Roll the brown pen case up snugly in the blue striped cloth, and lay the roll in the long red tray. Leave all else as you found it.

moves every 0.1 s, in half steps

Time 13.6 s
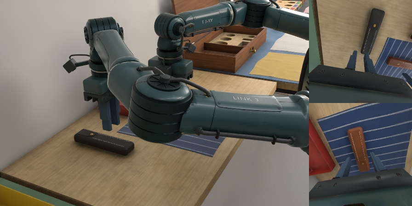C525 R511619495500600500588500452056e573566537 L474609449500600500548500588022e503565381

R495500521500464500500 L502510523
R492502533501442502500 L502516536
R490502540501428502500 L503518545
R489502546501418502500 L504522556
R488502551501412502500 L503526565
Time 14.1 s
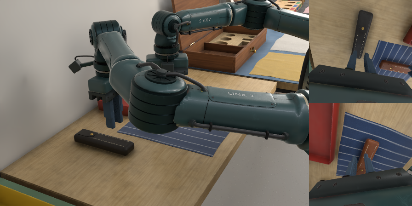C525 R508620505500600500599500510021e574568539 L475614460500600499548500588022e502567390

R488502551501410502500 L504528569
R488500548501410502500 L505528571
R488500548501410502500 L506530565
R488502548503414500500 L503528558
R488510551503430500500 L502528546
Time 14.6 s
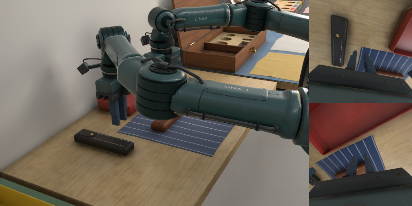C525 R505620518500600500563500578021e576570542 L476621477500600499548501588022e504570408

R486518552500450500500 L502524536
R488526548500474500500 L501520529
R490526540 L501516522
R495518524 L501508512
R499506508
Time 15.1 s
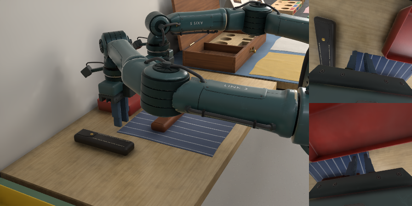C525 R503625528500600500549500587021e577573543 L476625483500600499548501588022e506573415

hold
hold
R500502500 L499502498
R499514506 L495516494503502500500
R498528511 L493530490
R500526510 L492528493
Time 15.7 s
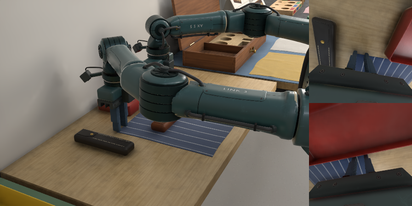C525 R503629529500600500549500587021e577575543 L475629482500600501549499587022e505574413

R501516504500498500500 L498518497
R500510500 L499516498
R497510500 L499514498
hold
hold
R496510495500500500493 L500514503499500498493
